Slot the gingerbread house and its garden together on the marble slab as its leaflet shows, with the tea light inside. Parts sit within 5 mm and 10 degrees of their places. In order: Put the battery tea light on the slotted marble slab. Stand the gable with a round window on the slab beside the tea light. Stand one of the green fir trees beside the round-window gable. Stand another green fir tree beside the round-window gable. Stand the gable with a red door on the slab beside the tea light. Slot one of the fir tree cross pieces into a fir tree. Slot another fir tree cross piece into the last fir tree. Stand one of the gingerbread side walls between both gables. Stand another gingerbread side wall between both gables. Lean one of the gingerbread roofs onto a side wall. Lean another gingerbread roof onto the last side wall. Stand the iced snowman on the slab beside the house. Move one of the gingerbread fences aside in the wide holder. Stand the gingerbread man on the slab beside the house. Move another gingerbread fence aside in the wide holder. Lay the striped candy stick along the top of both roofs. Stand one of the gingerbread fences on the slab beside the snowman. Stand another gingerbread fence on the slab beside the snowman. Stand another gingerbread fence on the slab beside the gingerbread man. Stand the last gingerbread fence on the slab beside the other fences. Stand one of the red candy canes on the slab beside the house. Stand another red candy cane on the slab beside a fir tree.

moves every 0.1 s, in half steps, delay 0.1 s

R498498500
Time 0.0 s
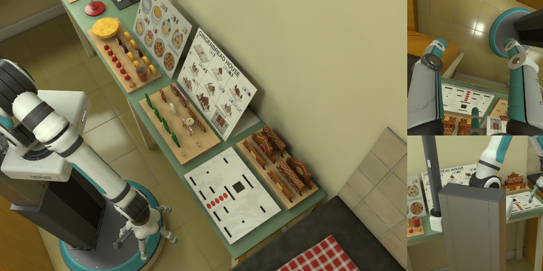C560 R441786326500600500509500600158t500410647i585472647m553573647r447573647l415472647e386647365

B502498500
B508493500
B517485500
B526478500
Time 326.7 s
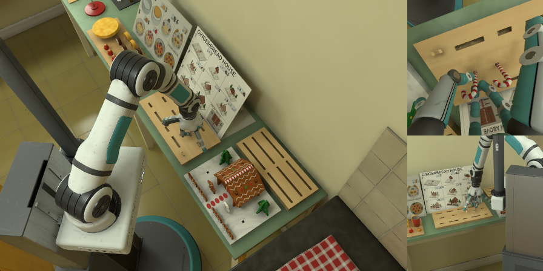C560 R468827443494599509564497577012t500486646i612463629m508511647r491512647l390464632e446675395

Rt500505500m497496500r503496500
Rt500505499m496495500r504495499
Rt500501500m498498500r504494501
Rt500505497i499500501m496495496r503496497l498499498
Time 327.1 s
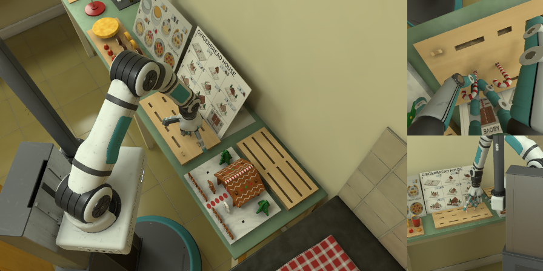C560 R468827443494599509564497577005t500490648i612463629m506508649r494508648l390464632e446675395

Rt500511493i497501503m494492493r506493493l501500501
Rt500513492i494502505m493491493r506492492l504501504
R500496498t500510494i494502505m495493495r505493494l506502505
R500488498i494502505l507502505
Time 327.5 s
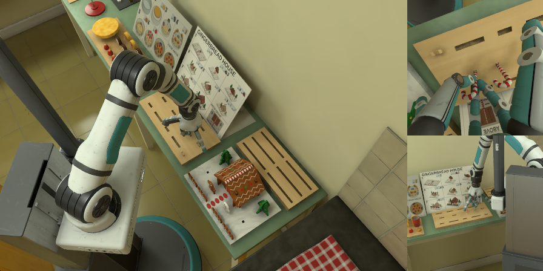C560 R468827443494599509564497577003t500491647i608464633m506508647r494508647l392465634e446676395

R498478498i494502505l506502505
R501458494i494502504l506502504
R504440484i494502504l506502504
R513422463498500500500t500510494i494502504m495492494l504501502
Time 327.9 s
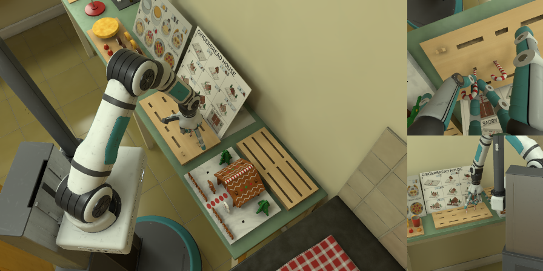C560 R469821443494599509564497577003t500491647i601467638m506508647r494508647l400467640e445672393

R517414442i494502504r505492494l504502502
R518422416498500498500t500511494i493502504m494491494r506491494l504502502
R515440393t500512493i493502504m494490494r507490493l505502503
R511464380496500500500t500513492i495502503m493490493l505501503
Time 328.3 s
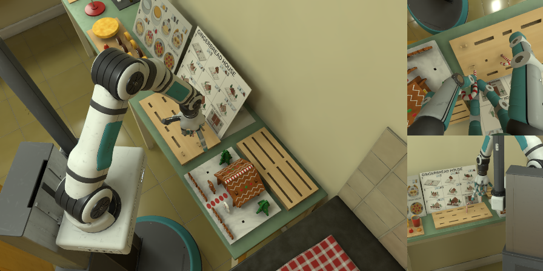C560 R472805428495600508564497577003t500491647i594469643m506508647r494508647l406470643e443658381

R507482376496500500500i496502502l504501502
R507494376496500498500
R511496378496500498500
R520496384494500497500
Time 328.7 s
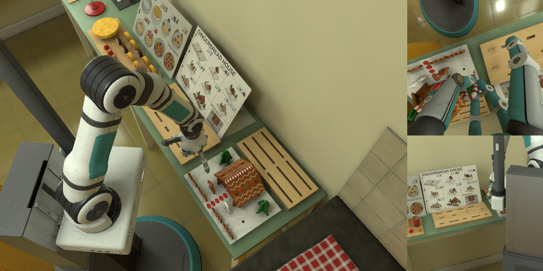C560 R475801399496600506564498577003t500491646i589471645m506508647r494508647l410471645e442648363

R532496391
R546496401496500498500
R560496409
R575496417496500498500
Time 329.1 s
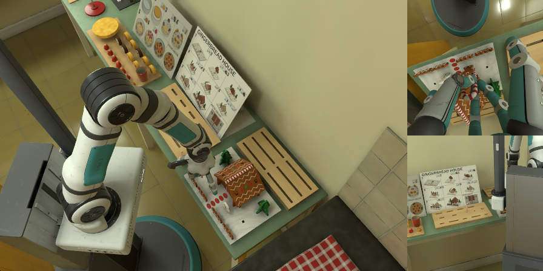C560 R483800380497600505564498577003t500491646i589471645m506508647r494508647l410471645e445647355

R584498424494500497500
R591500429
R593504429496500498500
R592524427496500498500
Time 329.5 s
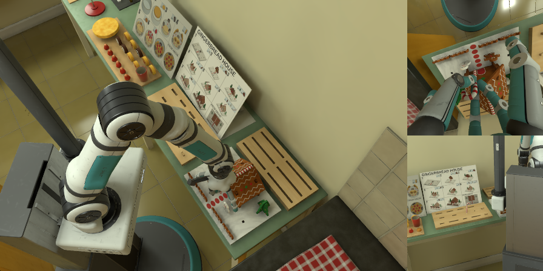C560 R501800365498600503564499577003t500491646i589471645m506508647r494508647l410471645e452649348

R581546427496500498500
R563566433496500498500
R543576445497500496500
R524572465
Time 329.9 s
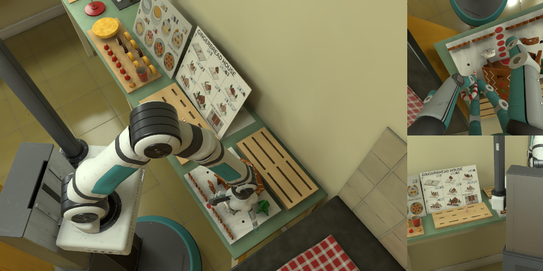C560 R517811350499600501564500577003t500491646i589471645m505508647r494508647l410471645e466658342

R510558481
R501538492
R499522496
R498510498
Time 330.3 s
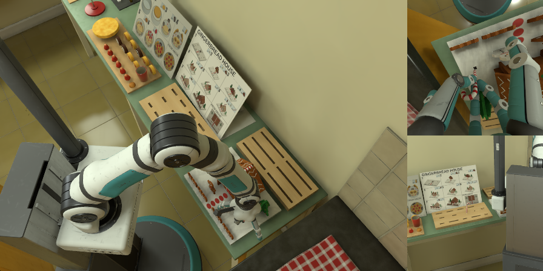C560 R519822347500600500564500577003t500491646i589471645m505508647r494508647l410471645e475667341

hold
R498500500m494489493r507489493l501500500
hold
hold
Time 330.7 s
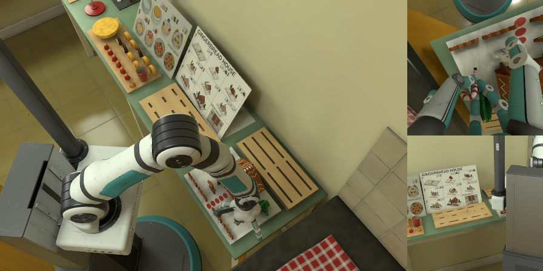C560 R519823347500600500564500577003t500491646i589471645m506508647r494508647l411471645e476668341

R498498498
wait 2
R498500498
R498502498500500502500
R498502498501500504500
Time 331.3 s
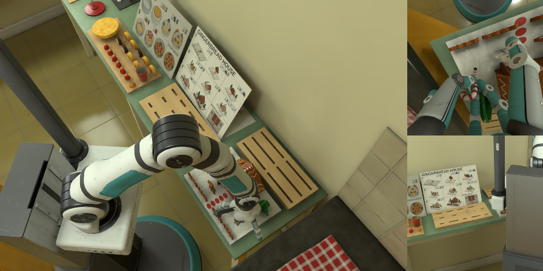C560 R519823347500600500564500577003t500491646i589471645m506507647r494508647l411471645e476668341

R498502500
R498502500
hold
hold
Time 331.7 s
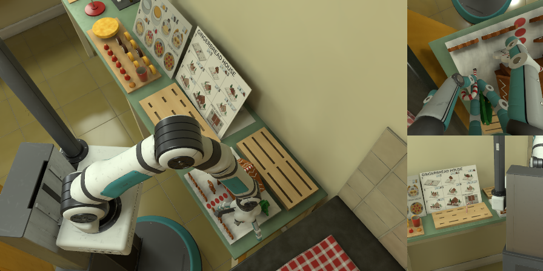C560 R519824347498600501564501577003t500491646i589471645m506507647r494508647l411471645e477669341

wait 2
R496500498
R496504498
R496506498
R498504498
R498506498
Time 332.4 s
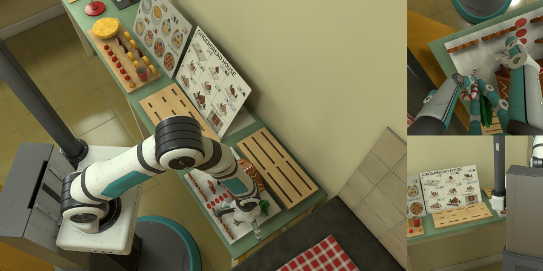C560 R519825347498600501564501577003t500491646i589471645m506507647r494508647l411471645e478670341

R498508498
R498508498
R498506498
hold
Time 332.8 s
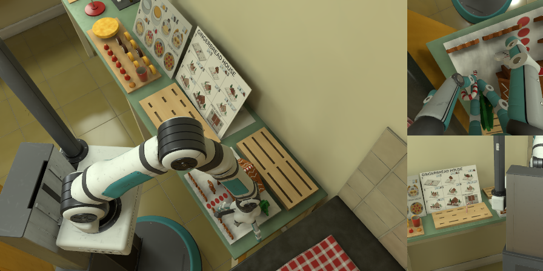C560 R519827347498600501564501577003t500491646i589471645m506507647r494508647l411471645e479671341

R496500500
hold
hold
R498498498
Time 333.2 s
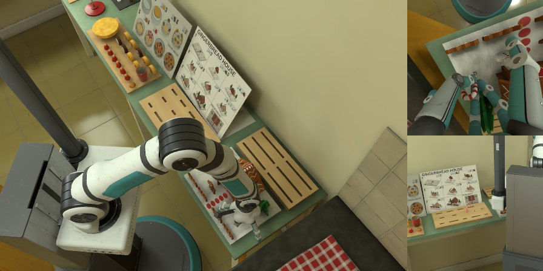C560 R519828347498600501564501577003t500491646i589471645m506507647r494508647l411471645e479672341

hold
hold
Rt500512493r507489492
Rt500509495m495493495r505491494
Rt500503498m498497498r502497498
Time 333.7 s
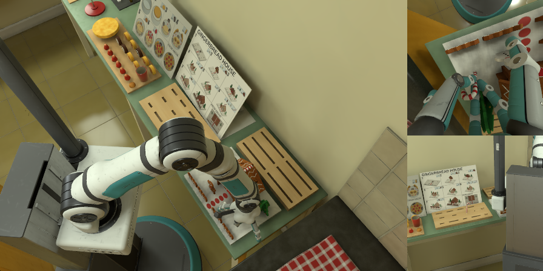C560 R519828347498600501564501577003t500491646i589471645m506507647r494508647l411471645e479672341

Rt500500499m500501500r500501500
Rt500500499r500501500
Rt500499500m501501500r500501500
Rr499501500
Rt500497500m502502500r498502500
Rt500493499i508497496m504506499r496505499l492498496
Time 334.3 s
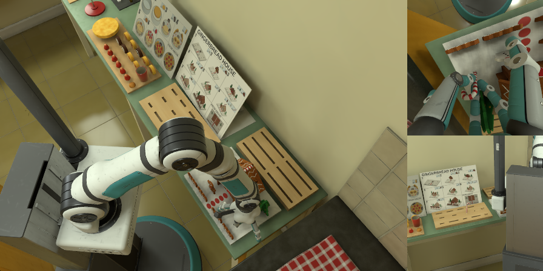C560 R519828347498600501564501577007t500489647i589471645m507509647r493510647l411471645e479672341

Rt500493500i513496492r496505500l487496492
Ri516495490r497504500l487496492
Ri513496491l487496492
Ri510497493l491497494
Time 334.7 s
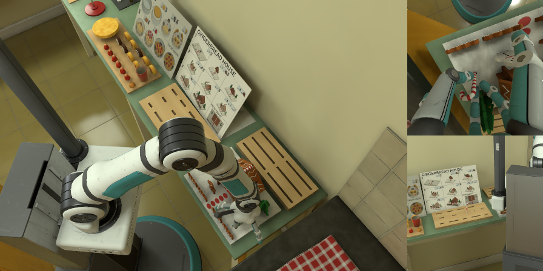C560 R519828347498600501564501577020t500482646i600468639m510514646r489514647l401468639e479672341

Ri508497494l492497493
Rl495498495
hold
Ri502499498
Rl498500498
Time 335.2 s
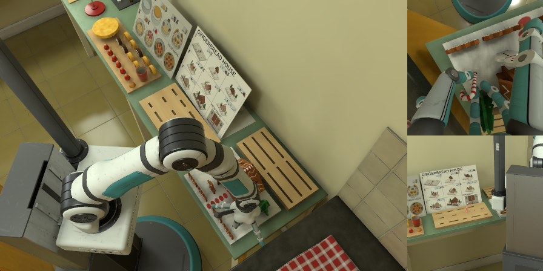C560 R519828347498600501564501577021t500481647i611464631m511515646r489515647l391464633e479672341

Rl498500498
R498490498i501500499
R498478500l495498495
R496458501500498500500
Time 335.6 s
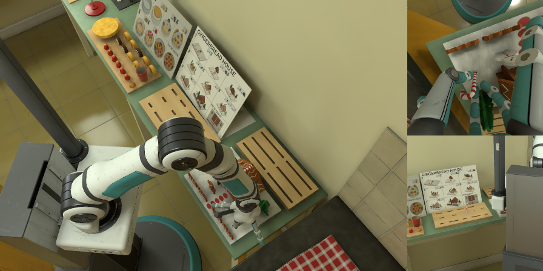C560 R519826347498600501564501577021t500481647i613463629m511515646r489515647l393465634e479671341

R493442505500494500500
R487426521500486500500
R475416539500474500500l498499498
R464416562500458498500
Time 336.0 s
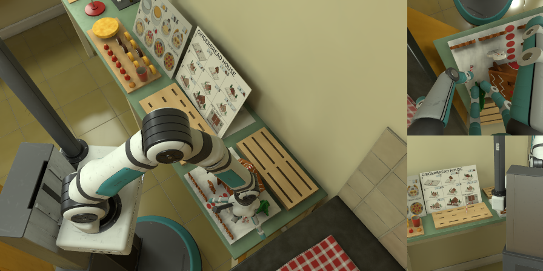C560 R517813350499600500558500581021t500481647i613463629m511515646r489515647l391464633e472663341

R456424579500446498500
R451442589500442498500l496499496
R449462590500440498500
R447486590500438498500
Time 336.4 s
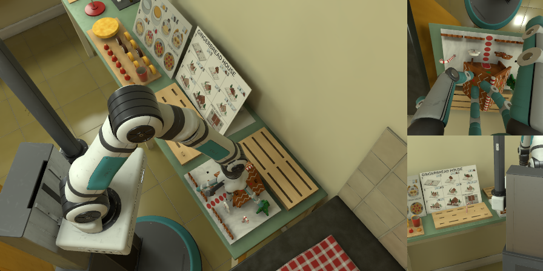C560 R508799367501600500522500597021t500481647i613463629m511515646r489515647l392464633e457652348

R449502590502438498500
R448510592502438498500
R448510592502438498500
R448510592504438499500
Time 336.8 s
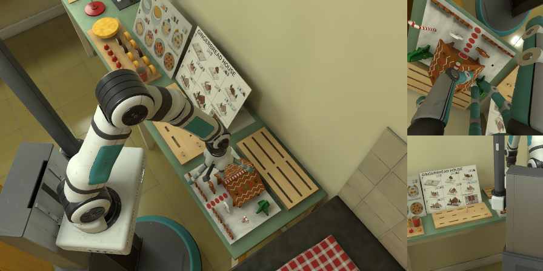C560 R497800387502600500476500597021t500481647i613463629m511515646r489515647l392465633e451650357

R449510590504438499500
R449510590504438499500
R448510592504438499500
R448508592504438499500
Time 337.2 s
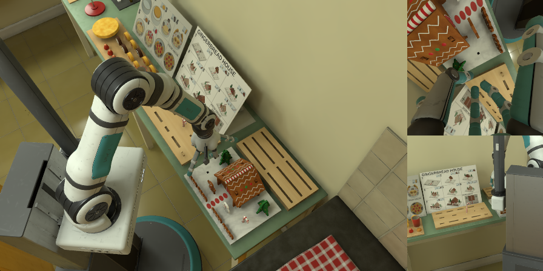C560 R486802407503600503435499576021t500481647i613463629m511515646r489515647l392465633e447652367

R448508592504440500500
R449510590506440501500
R449510590506438501500
R449508590504438500500
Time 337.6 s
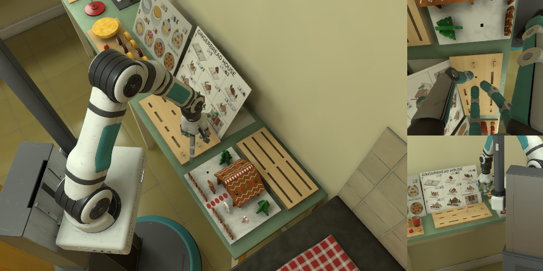C560 R475805428501600506408498539021t500481647i613463629m511515646r489515647l392465633e443656377

R451508591504438500500
R453510589504442502500
R456512581504446502500
R464522564504456502500
